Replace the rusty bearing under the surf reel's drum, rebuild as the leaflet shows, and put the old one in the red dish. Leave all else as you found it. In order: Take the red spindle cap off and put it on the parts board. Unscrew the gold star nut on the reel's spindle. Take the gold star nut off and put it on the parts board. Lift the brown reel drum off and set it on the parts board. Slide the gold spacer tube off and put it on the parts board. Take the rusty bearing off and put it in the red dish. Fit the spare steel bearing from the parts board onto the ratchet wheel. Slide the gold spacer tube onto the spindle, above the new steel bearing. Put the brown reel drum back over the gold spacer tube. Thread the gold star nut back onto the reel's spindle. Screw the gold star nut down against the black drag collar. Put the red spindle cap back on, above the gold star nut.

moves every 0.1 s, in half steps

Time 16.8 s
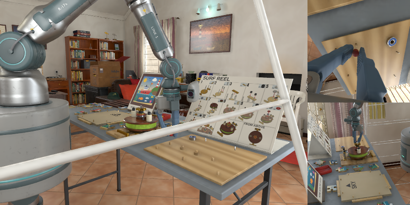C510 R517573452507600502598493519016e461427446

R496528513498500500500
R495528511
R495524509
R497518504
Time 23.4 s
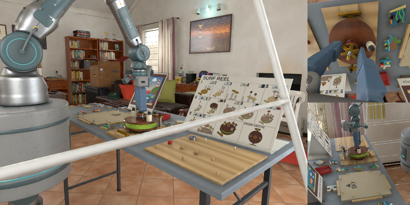C510 R481556501501600500468501595045e435413471

R485498485501382503500
R488498483500384503500
R492498481500384503500
R496498479499384503500
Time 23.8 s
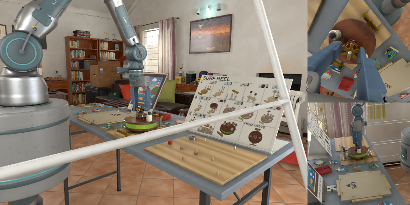C510 R478556497501600500405501531045e434412469

R500498479501382502500
R504498480500382502500
R508498481500384502500
R512498483499384502500
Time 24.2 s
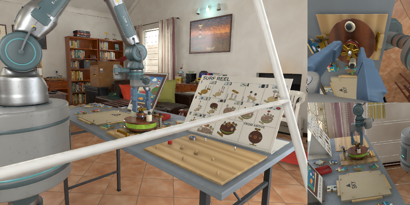C510 R479556493501600501413501450045e434411467

R515498486499384502500
R518498489499384501500
R520498493498384501500
R520498495500388500500
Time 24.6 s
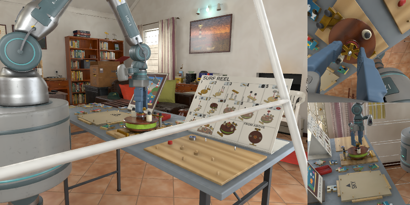C510 R482556490499600500478500403045e437412466

R516498498500410498500
R510498500500438498500
R504498500500468498500
hold
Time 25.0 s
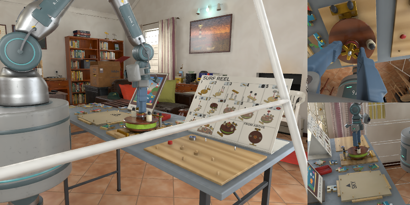C510 R485556490499600500525500403045e438413466

R498498499501498498500
hold
hold
R498498499500500500511
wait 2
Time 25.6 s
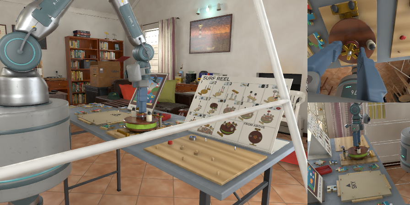C510 R485556490499600500526500403048e438413466

hold
R496496499501502498500
R493494494501520498500
R491490489500542500500
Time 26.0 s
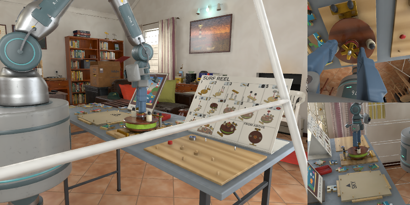C510 R485556490500600500521500402056e437412465

R483490492500578500500
R476492499498606500500
R470496509498622500500
R473496515500626500500
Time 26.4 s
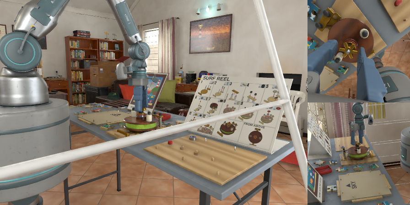C510 R481555489500600500456500410056e435410465

R477498520500626500500
R481498521500626500500
R487498525500626500500
R493496527500626500500
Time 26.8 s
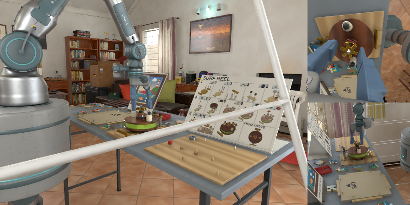C510 R477555494500600500402500478056e433410467

R499498526500624500500
R505498526500624500500
R512498524499626498500
R517498520499626498500
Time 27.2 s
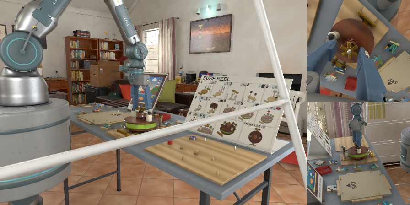C510 R478555499500600499421500562056e433412470

R521498517500626497500
R524498512501626498500
R527496505501626498500
R527498499498624500500
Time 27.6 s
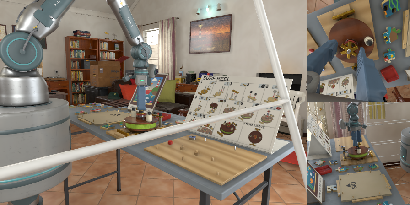C510 R483555502499600500499500600056e436413471

R526498491498624498500
R524498486500624498500
R520500480499626498500
R516504477499626498500
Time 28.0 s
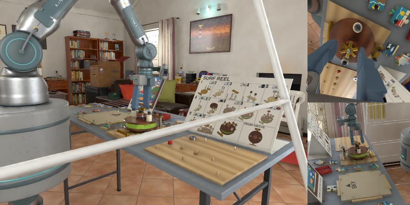C510 R489555500500600500577500564056e438415470

R510506474499626499500
R503504474498620499500
R496502478498594499500
R489498485498564500460
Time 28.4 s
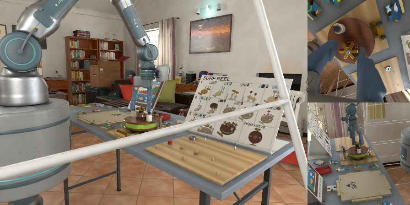C510 R490556495500600500599500489056e440415468

R489498493498532500460
R494498499500512500460
R498498500
R498498500500500500490
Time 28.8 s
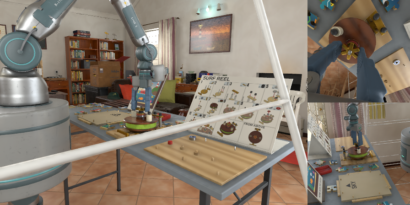C510 R489556494500600500597500474045e439414467

R500498500500498500490
R500498500500496500490
R501498504500478500500
R500498508500454500500
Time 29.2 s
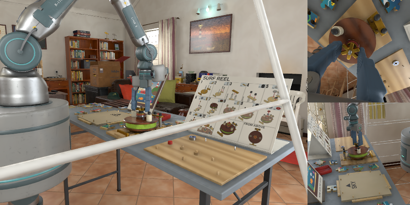C510 R489556494500600500598500480045e439415468

R498498514500420500500
R495498520500394500500
R490498521502378500500
R486498519502376501500
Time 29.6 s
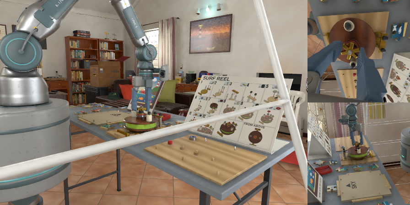C510 R489556498500600500589500546045e439415470

R482498515502376501500
R478498512501376501500
R476498507501376502500
R475498502502376504500
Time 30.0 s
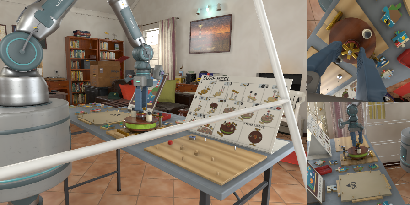C510 R485556501501600500531500595045e437414471

R475498494501376504500
R474498491500374504500
R478498484499374502500
R481498481501376503500
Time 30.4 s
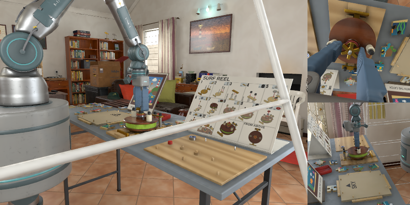C510 R480556500501600500437501578045e434412471

R486498477500376503500
R491498474500376503500
R497498473499376503500
R501498473498378502500
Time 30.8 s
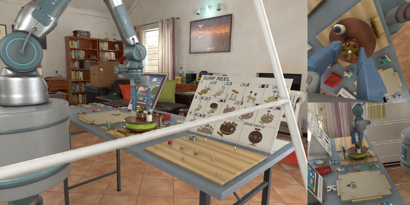C510 R478556496501600501400501501045e434411468

R507498474498378502500
R512498476498376501500
R517498479499376502500
R521498484499376502500
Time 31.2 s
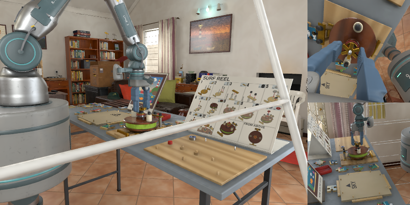C510 R479556492501600501428501431045e435411466

R523498490498376501500
R523498493497382499500
R520498497500404498500
R514498500500432498500
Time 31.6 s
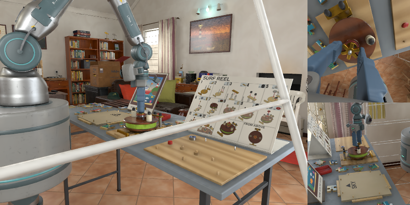C510 R484556490499600500511501401045e437412465

R508498501498464498500
hold
hold
R500498500501502498511
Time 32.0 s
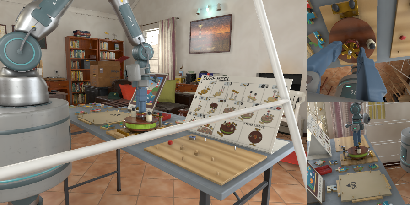C510 R485556490499600500527500404045e438412466

hold
hold
hold
R498496499498504499500
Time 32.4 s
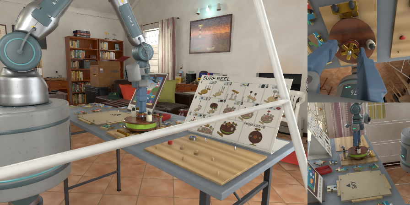C510 R485556490500600500527500404056e437412465

R495494494500520500500
R490490491500542500500
R481488492500578500500
R474492499498606500500
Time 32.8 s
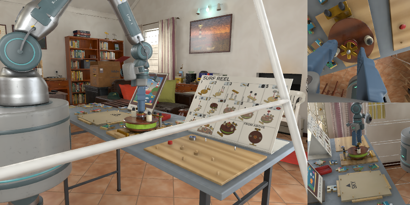C510 R484555489500600500507500400056e436411464

R470496507498622500500
R473496514500626500500
R478496519500626500500
R482498521500626500500
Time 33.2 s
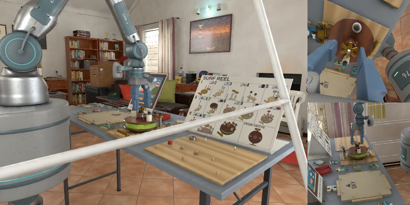C510 R478554491500600500422500438056e433410466

R487500525500626500500
R493498527500626500500
R499498528500626500500
R505498528500626498500
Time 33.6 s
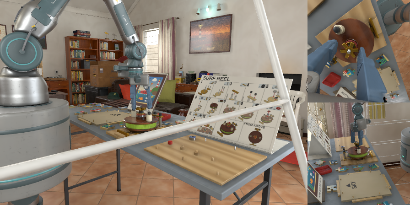C510 R477554496500600500401500511056e433411469

R513498524499626498500
R517498521499624498500
R521498517500624500500
R524498512501626498500
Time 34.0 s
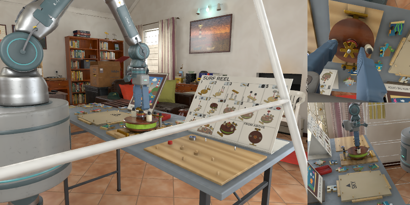C510 R481555502499600499455500589056e434413471

R528496503499626497500
R526498496499626498500
R526498491500624498500
R524498486500624498500
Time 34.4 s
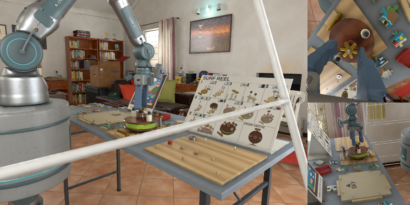C510 R486555501499600500541500591056e437414471

R520500481499626498500
R516504477499626498500
R509506473499626499500
R504504472498620499500
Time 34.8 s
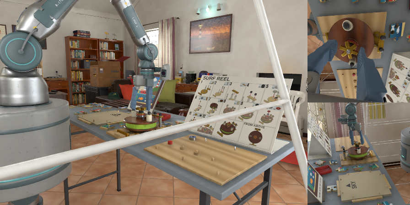C510 R490555497500600500597500525056e439415469

R496502478498594499500
R491498487498564500460
R490498495498532500460
R494498499500512500460
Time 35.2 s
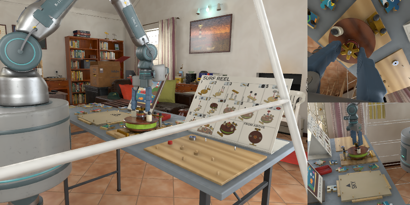C510 R489556494500600500597500475045e439414468

R498498498500500500490
R498498500500496500490
R499498504500478500490
R500498508500454500500
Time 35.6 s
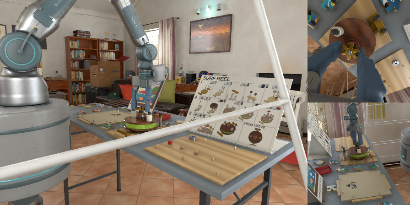C510 R489556494500600500598500479045e439414468

R498498514500420500500
R495498518500394500500
R490498521502378500500
R486498519502376501500
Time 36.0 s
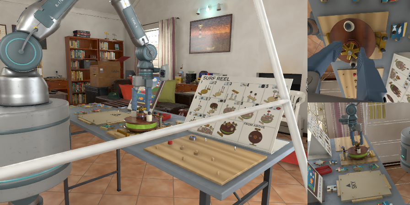C510 R489556498500600500589500546045e439415470

R482498515502376501500
R478498512501376501500
R475498506501374502500
R475498502502374504500
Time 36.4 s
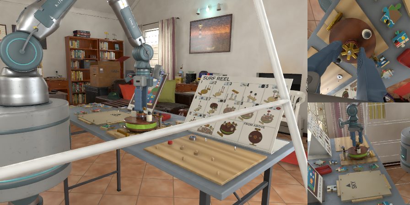C510 R485556501501600500521500598045e437414471

R475498496501376504500
R477498491502376502500
R479498486501376502500
R483498482501376503500
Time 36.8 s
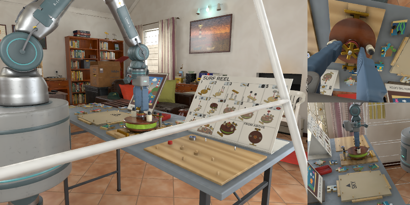C510 R480556500501600500438501578045e434412471

R487498478500376503500
R489498476500376503500
R496498476499376503500
R501498475498376502500
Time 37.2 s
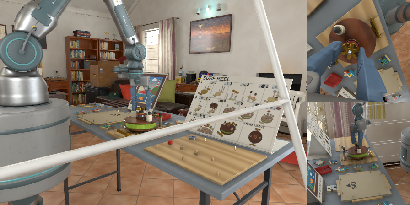C510 R478556496501600500400501501045e433411468

R507498476498376502500
R512498478500376502500
R516498481499376502500
R518498484499376502500
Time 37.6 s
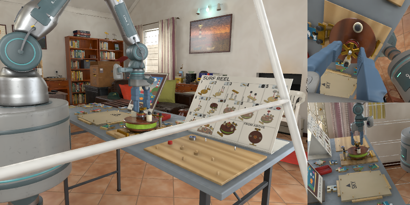C510 R479556492500600501427501431045e435411466

R521498491497376500500
R522498494497380499500
R518498498500404500500
R512498500498432498500
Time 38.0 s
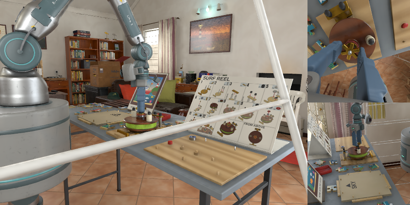C510 R484556490499600501511501401045e437412465

R506498501498464498500
hold
hold
hold
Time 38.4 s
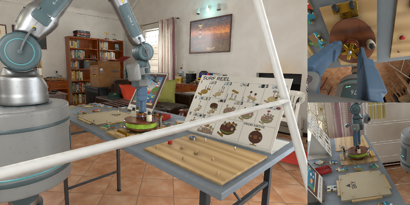C510 R485556490500600500527500404045e437412465

R498498499500502500511
hold
hold
hold
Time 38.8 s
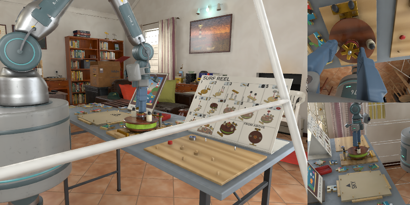C510 R485556490499600500526500403056e437412465

R497496497501510498500
R494492492500528500500
R486488490498560499500
R478490496498594500500
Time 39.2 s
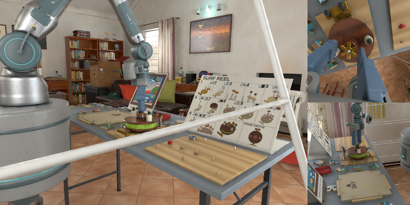C510 R484554489500600500497500400056e436411464

R472494505498616500500
R471496511500624500500
R474496515500626500500
R478498521500626500500
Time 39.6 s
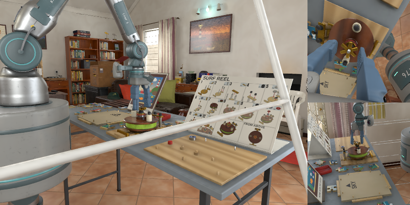C510 R478554491500600500422500438056e433410465

R484498523500626500500
R490498526500626500500
R496498526500626500500
R502498528500624498500
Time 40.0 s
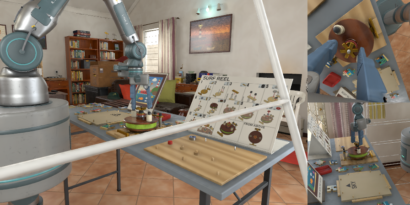C510 R477554497500600500402500522056e432410468

R508498527500624498500
R515498522499626498500
R519498516500626500500
R524498513501626499500
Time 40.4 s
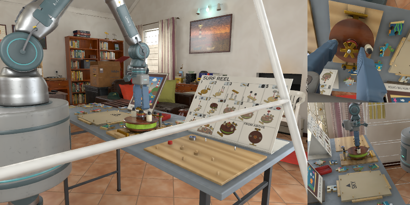C510 R481554501499600499455500590056e434412471

R526498508501626498500
R526498504499624497500
R527498496498624498500
R525498488498626498500
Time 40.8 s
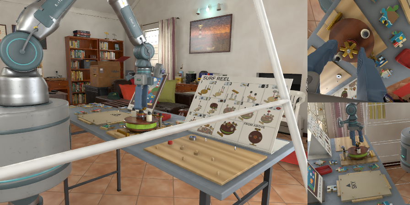C510 R486554502500600500541500591056e437414471

R522498482499626498500
R519502479499626498500
R512504474499624498500
R507506473498624499500
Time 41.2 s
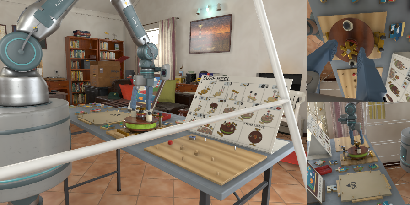C510 R490555497500600500597500525056e439415469

R498504475498608499500
R491500482498582500500
R490498490500548500460
R494496497500520500460
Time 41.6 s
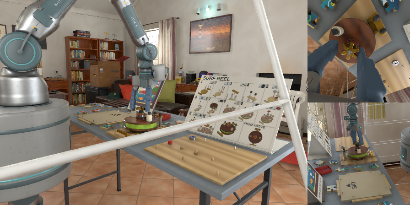C510 R489556494500600501597500475047e439414467

R496498499500504500460
R498498500498500500490
R498498502498488500490
R499498506500468500490
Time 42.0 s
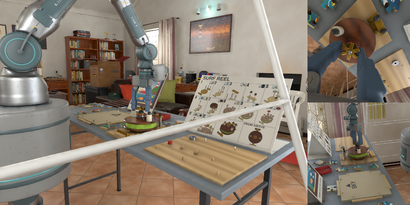C510 R489556494500600500598500479045e439414468

R498498513500436500500
R496498519500404500500
R492498520502384500500
R488498520502378500500
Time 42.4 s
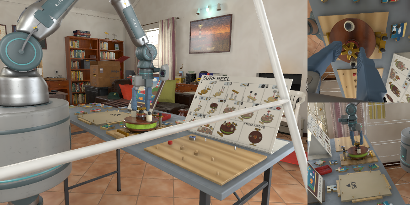C510 R489556498500600499589500546045e439415469

R484498517502376501500
R479498515502376501500
R475498508501376502500
R475496504502374504500
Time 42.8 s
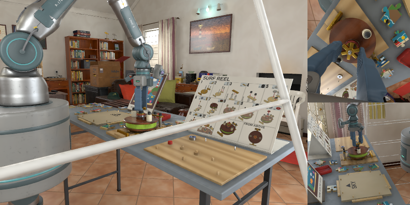C510 R485556501501600499521500598045e437414471

R474496497501374504500
R474496493500376504500
R476496488502376502500
R479496483501376503500
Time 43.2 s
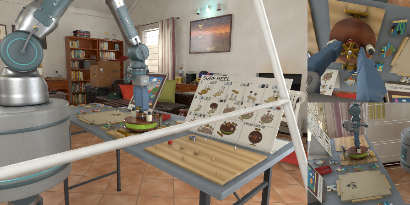C510 R481556500501600500447501584045e434412471

R483496479501376503500
R487496477500376503500
R492496475499376503500
R498496473499376503500
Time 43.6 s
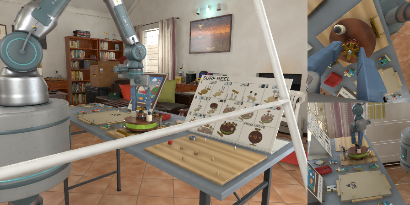C510 R478555496501600501400501501045e433411469

R504496474498376502500
R509496477498376502500
R514496480497376501500
R516496482499376502500
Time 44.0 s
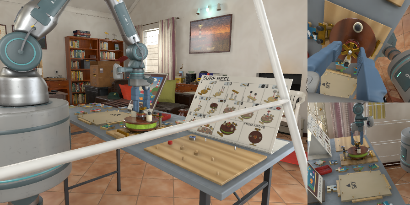C510 R480555491500600501436501423045e434411466

R521496487499376501500
R522496491497376499500
R520496497497392499500
R516498500500418498500
